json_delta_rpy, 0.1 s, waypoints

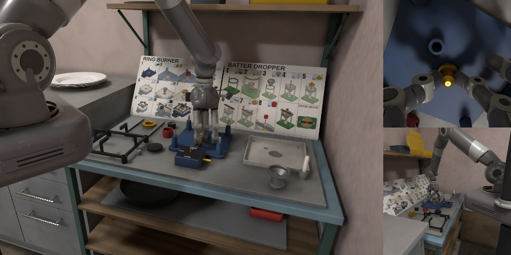R 610 67 838, 0 0 -100, -57 -82 0, 13, tips 0 -18 176, 30 59 178, 0 19 179, -30 59 178. Base. Camera -9 -561 1231, 61 68 -39, 75 -66 2

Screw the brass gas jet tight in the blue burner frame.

{"arm": {"position": {"x": -0.2, "y": -1.3, "z": -0.7}, "rotation": {"roll": 0.0, "pitch": 0.0, "yaw": -15.2}, "grip": 0.00, "thumb": {"thumb_x": 0.0, "thumb_y": 11.0, "thumb_z": -6.7}, "index": {"index_x": 0.0, "index_y": 0.2, "index_z": 0.2}, "middle": {"middle_x": 0.0, "middle_y": -11.7, "middle_z": -4.0}, "ring": {"ring_x": 0.0, "ring_y": -0.4, "ring_z": 0.0}}, "base": {"forward": 0.2, "left": 0.0, "turn_left": 0.1}}
